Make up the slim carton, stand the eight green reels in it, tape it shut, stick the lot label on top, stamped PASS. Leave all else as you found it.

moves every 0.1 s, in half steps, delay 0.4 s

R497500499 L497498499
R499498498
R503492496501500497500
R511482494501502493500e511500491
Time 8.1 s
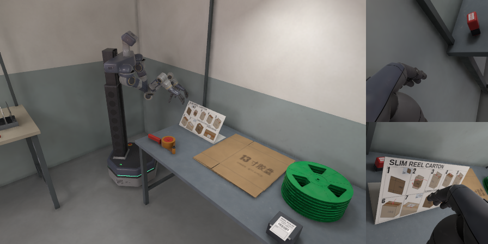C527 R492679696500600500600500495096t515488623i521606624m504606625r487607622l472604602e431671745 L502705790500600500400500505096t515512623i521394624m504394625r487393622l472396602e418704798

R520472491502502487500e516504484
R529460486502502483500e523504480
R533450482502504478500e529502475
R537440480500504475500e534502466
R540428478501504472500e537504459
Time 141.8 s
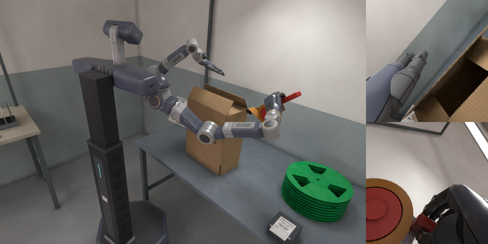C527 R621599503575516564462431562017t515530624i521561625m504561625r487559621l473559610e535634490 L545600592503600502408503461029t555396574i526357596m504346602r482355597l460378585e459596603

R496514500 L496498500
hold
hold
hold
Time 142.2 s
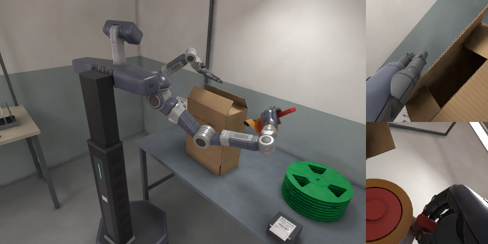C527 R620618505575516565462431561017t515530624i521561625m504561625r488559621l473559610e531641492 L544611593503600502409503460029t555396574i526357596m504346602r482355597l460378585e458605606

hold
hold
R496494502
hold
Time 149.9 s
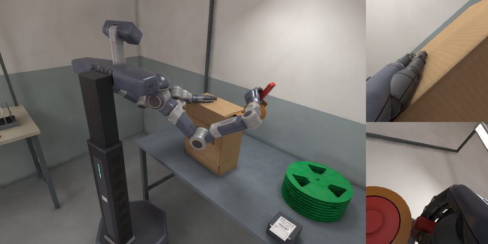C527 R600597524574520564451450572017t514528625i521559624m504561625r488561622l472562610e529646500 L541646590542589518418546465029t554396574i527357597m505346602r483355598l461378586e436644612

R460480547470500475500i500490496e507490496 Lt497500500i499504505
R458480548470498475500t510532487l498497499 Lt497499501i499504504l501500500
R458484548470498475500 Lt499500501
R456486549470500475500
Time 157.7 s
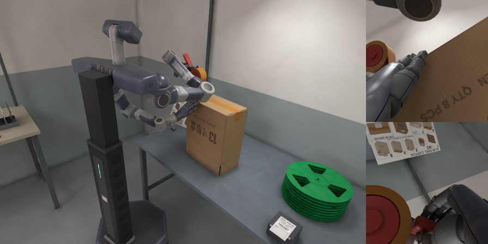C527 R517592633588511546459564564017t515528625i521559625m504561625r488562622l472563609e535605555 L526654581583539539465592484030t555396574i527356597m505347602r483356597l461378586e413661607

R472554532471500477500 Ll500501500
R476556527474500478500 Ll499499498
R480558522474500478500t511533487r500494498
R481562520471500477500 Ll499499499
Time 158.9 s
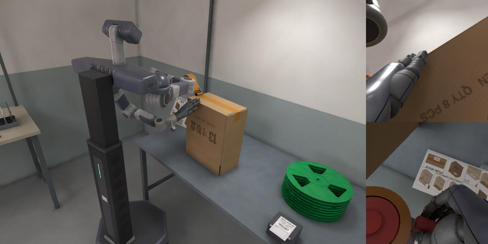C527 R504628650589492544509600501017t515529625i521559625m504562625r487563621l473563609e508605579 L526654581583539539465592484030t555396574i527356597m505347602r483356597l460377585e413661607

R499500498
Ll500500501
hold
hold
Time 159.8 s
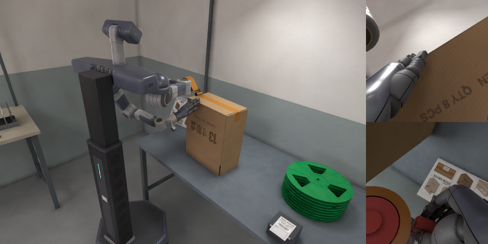C527 R504633651589489545515599493017t515529625i521559625m504562625r487563621l473564609e505607580 L526654581584539539465592484030t555396574i527356597m505347602r483356597l460377585e413661607

L502512499i500499499
Lm500501501
Li500501501
Lr500505506
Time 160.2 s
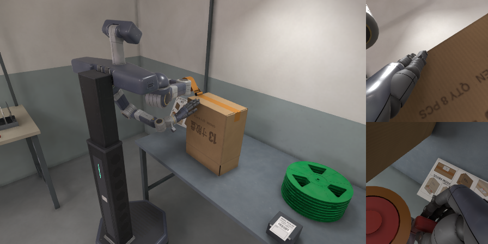C527 R503633651589489545515599493017t515529625i521559625m504562625r487563621l473564609e505607580 L526656581584538539465592484030t555396574i527355596m505346601r483352594l460378586e413661606

Lr500506507l500499499
R502504499500500500500 Lr500507508
R504514498496500497500 Li499502502m500502502r499507509l499500500
R505530497489500492500t512533486i500494498m500494497l499495499 Li499503502m499503502r499508509l499500500
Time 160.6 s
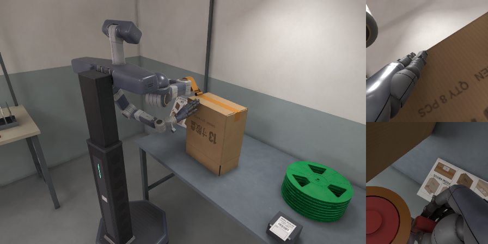C527 R503633651589489545515599493017t515529625i521559625m504562625r487563621l473564609e505607580 L526656581584538539465592485031t555396574i527354595m505345600r482351592l460376585e413661606

R510548497481500486500 Li499503503m499503503r499509510
R514560492475500480500e480522504 Li499503503r500508509l500500499
R516564487471500477500e476522506 Li500503503m500503503r500510511
R515562482472500479500e479530503
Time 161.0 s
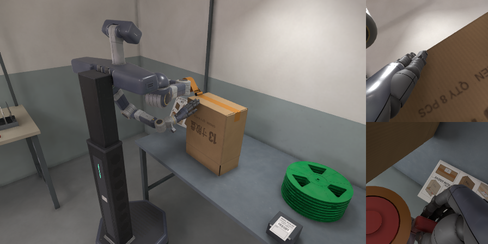C527 R504637651588489545519597487017t515529625i521559625m504562625r487563621l472564609e504608581 L526656581584538539465593485030t555396574i527355595m504346601r482352593l459376584e413661606

R514558481475500480500 Li500503503m500503503r500511512l500499499
R514554483479500482500 L502510499m500503503l500499499
R511546487483498486500 Lr500511511
R509536491490498494500 Lm500502503r500511511l500499498
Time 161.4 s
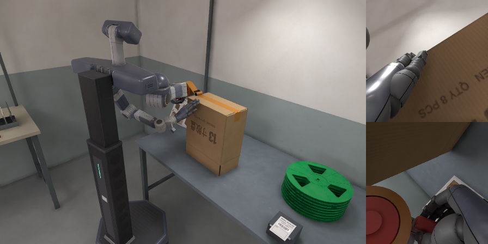C527 R507649649586484548534588467017t515529625i521559625m504562625r487563622l472564609e500612582 L526656581584538539466593485029t555396574i527357596m504348602r482353595l460377586e413662606

R503528494497500499500 Li500502503r500511511
R503526496501500502500 Lr500511511
R504526495503500501500 Li499503503m500500501r500512512l500499499
R504530495i499496499 Li499501502m500499500
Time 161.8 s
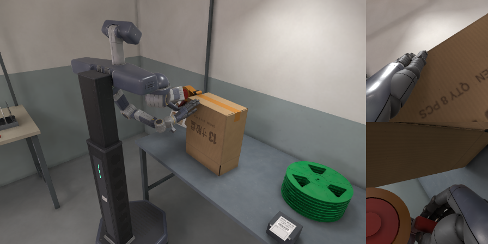C527 R509660646583481552547574452017t514528625i521559625m504562625r487564622l473565610e494620581 L526656581584537540466593485028t555396574i527358597m504349603r482354596l460377585e413662607

R504532495t514534486 Ll500498498
R506530494l499493499 Li499500501m500500499r499512512l500498498
R504530495 Lm500501501
R504526498t515534486 Li499500500r499513512
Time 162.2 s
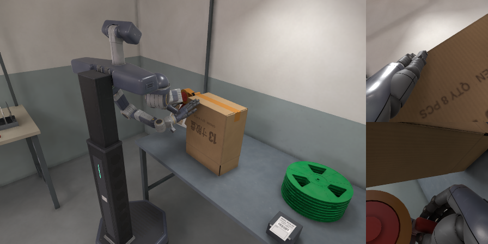C527 R509666646583481553548572450017t513528625i521558624m504562625r487564622l472565610e492623581 L526656581584537539466593485028t555396574i527358598m504347603r483354596l460378586e413662607

R501516502 Li499499499m499500500
R499502503 Li499499498m499501501l500501501
R499486503i500495498l500493499 Li499500500m499500499r498512512
R502468504 Li500501500m499501500l500501501
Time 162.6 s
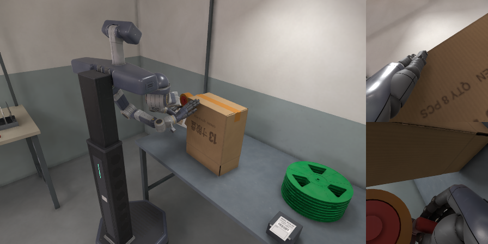C527 R509674646583481553548572450017t513528625i521559625m504562625r487564622l472565610e486628580 L526656581584537539466593486029t555396574i527357598m505347603r483355597l460376584e413662607

R504454500504502503500l500493499 Li501499499m499500499
R507446496 Li501499498m499500498
R508444493 Lm499500498
R510444492e532464508 Lm499500497
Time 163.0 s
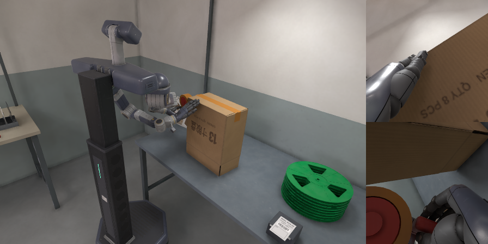C527 R508673647583481553548572451017t515528625i521560625m504562625r487563622l471563610e485628581 L526655581584537539466593486029t555396574i526357598m505347603r483355597l460377585e413662607

R510446492 Lm499499496
R510448492513502507500l501494499 Li500498497m499497495r498513512
R504450495519500514500t512533486l501495499 Lm500499500
R502450499527500520500 Li501498496m501502504
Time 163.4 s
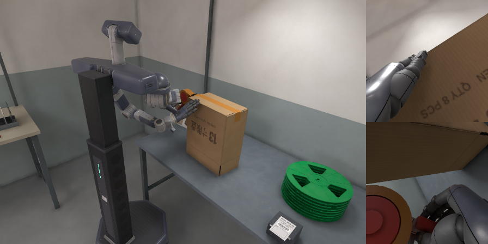C527 R508664647583482553548572450017t515528625i521559624m504562625r487563621l471563610e489624581 L526655581584537539466593486029t555396574i526358599m505347603r483355597l460377585e413662607

R497448504531500524500i499493498 Li501498496m501502503r498513512
R495446507535500526500t510532486i499492498 Li501499496
R496444505536500528500 Li501499496
R498442501536502528500 Li501499497
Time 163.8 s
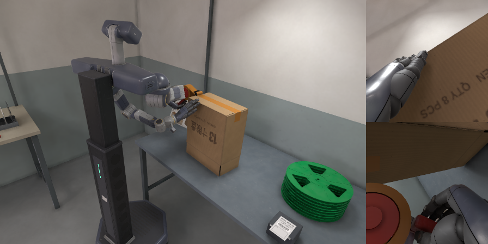C527 R508652647585482550542580458017t517529625i521561625m504562625r487562621l473562610e498615582 L526655581584537539465593486029t555396574i526357598m504346601r482355597l460377585e413662607

R498438501536500528500l499494498 Li500500501
R499436503538500527500t510532486 Li499502504r499514513
R498434501538500527500e533470486 Li499501502
R501432497536500528500
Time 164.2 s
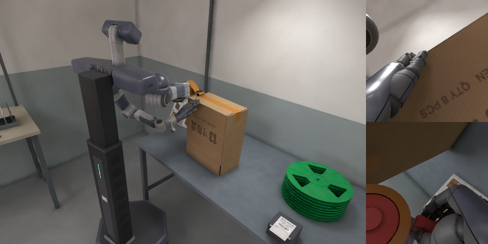C527 R508640648588487546525595479017t516529625i521560625m504562625r487563621l473563610e506609580 L526656581584538540465593486030t555396574i527356595m504347602r482354596l460377585e413662607

R504432495536500528500 Lr499514514
R507434492536500528500
R509434488538500527500t510533486 Lr499515514
R514434483539500529500 Lr499515514
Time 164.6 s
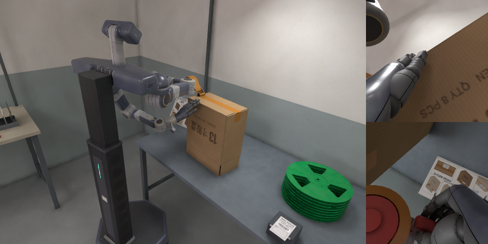C527 R507626648590493544506600503017t516529625i521560625m504562625r487563621l472563609e513603576 L526656581584538540465593486029t555396574i527357597m504347602r482355597l460377585e413662607

R516438480537500530500 Lr499514513
R519440476536500528500t510533486 Lr499515513
R521442472538500527500i500494497l500494499
R526446468536502528500t509533486 Lr499515514
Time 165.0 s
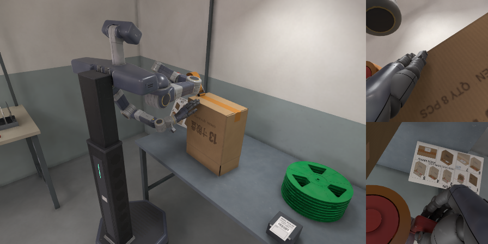C527 R509611645590500543486595528017t516529625i521560625m504562625r487563621l472563609e521600571 L526656581584537540465593486029t555396574i526357597m504347602r482355597l460377585e413662607

R528450464536500528500i500494498
R530454463536500528500m500494498 Lr499515514
R532458459536502528500
R533462457536502528500
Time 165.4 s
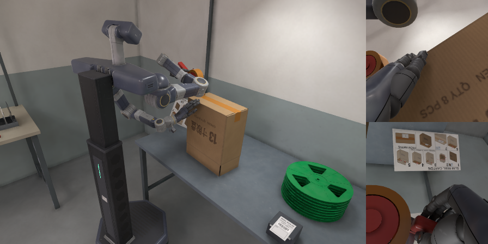C527 R514599639589507544469580551017t516529625i521560624m504562625r487563621l473563609e530601563 L526656581584537540465593486029t555396574i526357597m504347602r482355597l460377585e413662607

R535468456536500528500e528538443
R538470454534500529500i499493498 Lr500516515
R539472451533500527500t509532487m501494498
R539472451533500527500
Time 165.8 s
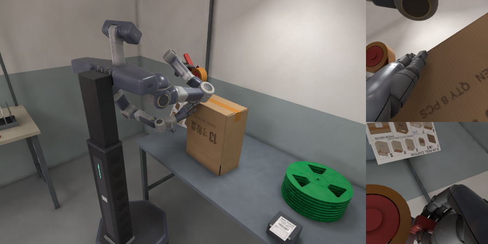C527 R521589630588513547455557569017t516529625i521560625m503562625r487563621l472563610e537607553 L526656581584537540465593486029t555396574i526357597m504347602r482355597l460377585e413662607

R541470450532500526500t507531487i500491497
R544464448527500520500t499526488i499482493m500492496r500499500l500501500
R546462443519502514500t489519491i500475491m500495497r500500501
R545460441515502510500t488519492i500475492 L496508500493500504500r500517515
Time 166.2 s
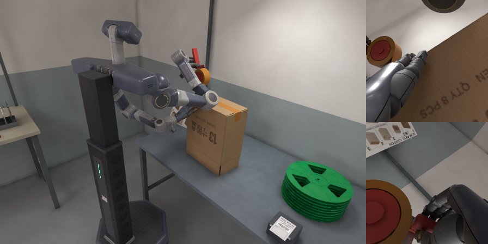C527 R529582619584518551446529579015t523534623i521566626m504562625r487559620l472558609e541616540 L526656580584537540465593486029t555396574i526357597m504347602r482355597l460377585e413662607

R543460442511502508500 L489502501493500508500
R538464449t490522490i500479493m501493497r500498500 L473490506490502515500
R529470461501500502500 L453470510484504525500e455512504
R520474471t491524489r501497499 L435452515482504533500e454508507
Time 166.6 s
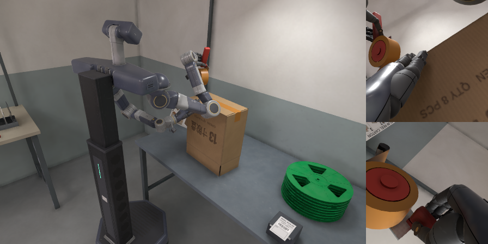C527 R539574607582520554444508582013t526537622i520567626m504561625r488558621l473559609e542622531 L526655581584538540465593485029t555396574i526357597m504347602r482355597l460377585e412662607

R516478475 L425440514481506536500r498512510e469502510
R515478473499502498500t490524489r501497499 L423432513482506537500r498508506e496492518
R517478472 L424430512484506536500r499491493e524478528
R519478472497500499500t489524489 L427436508485506538500r500485487e547466536
